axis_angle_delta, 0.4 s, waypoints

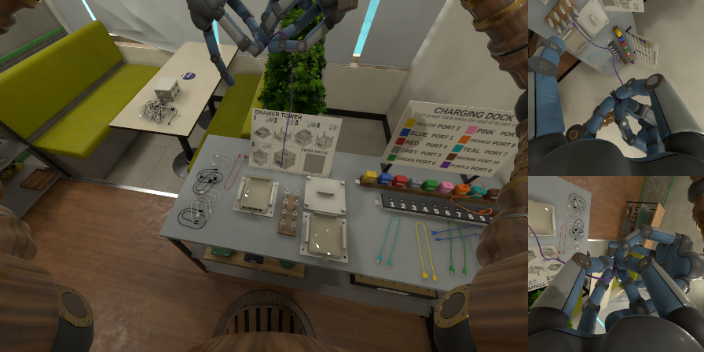R 622 -15 693, 0 76 -65, 64 50 58, 14, tips 0 -19 179, 14 0 179, 2 14 182, -18 -1 179. L 621 3 672, 0 -69 -72, 100 -1 1, 9, tips 0 13 163, 115 0 177, 0 -15 163, -116 0 177. Base. Head 0 54. Camera 112 0 884, 58 0 -81, 0 -100 0

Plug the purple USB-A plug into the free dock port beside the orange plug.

right position: -0.1 0.1 -0.3; rotation: -0.80 0.55 0.26 0.6; gripper: 0.0; thumb: 0.0 0.5 -0.3; index: -0.7 -0.1 -0.4; middle: -0.2 -0.7 -0.5; ring: 0.9 0.0 -0.4
left position: 0.0 0.4 0.1; rotation: 0.42 -0.89 -0.15 0.2; gripper: 0.6; thumb: 0.0 0.1 0.0; index: 0.0 0.0 0.0; middle: -0.1 0.0 0.0; ring: 0.1 0.0 0.0
base: 0.0 0.0 0.0
head: 0.0 0.1
